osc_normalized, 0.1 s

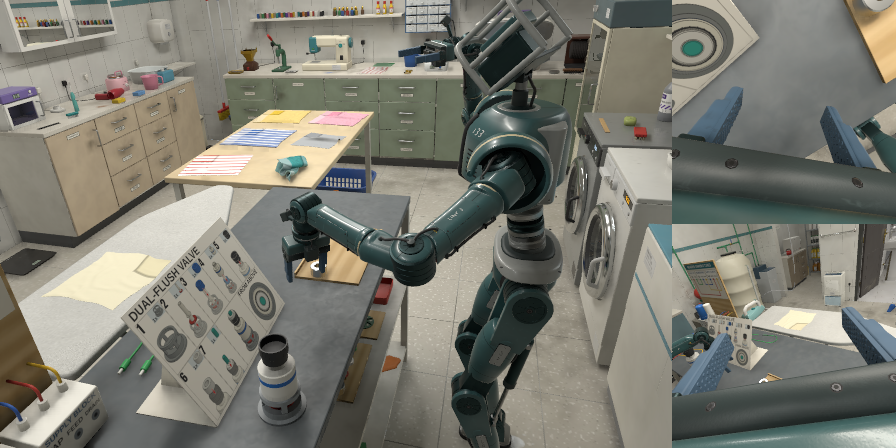R 338 -267 573, 84 55 -7, 55 -84 3, 110. L 523 300 131, 14 -16 -98, -76 -65 -1, 80. Base. Camera 125 1288 817, 26 -85 -46, -96 -27 -6

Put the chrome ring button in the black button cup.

[0.000, 0.000, 0.000, 0.000, 0.000, 0.000, -1.00, 0.018, -0.139, -0.041, -0.014, -0.024, 0.131, -0.30, 0.000, 0.000, 0.000]
